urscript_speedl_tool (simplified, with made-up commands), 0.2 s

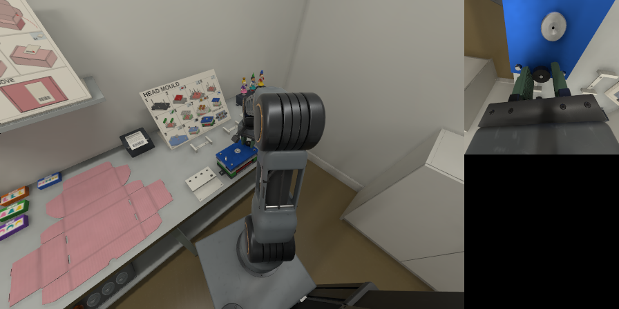R 77 509 516, 0 100 0, -88 0 48, 33. Base. Head -27 49. Camera 611, 0 76 65, 100 0 0

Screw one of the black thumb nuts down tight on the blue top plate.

speedl(in_tool([0.000, 0.000, 0.000, 0.00, 0.00, 0.00]), a=5)
rq_move(251)
set_base([0.000, 0.000, 0.00])
set_head([0.00, 0.00])
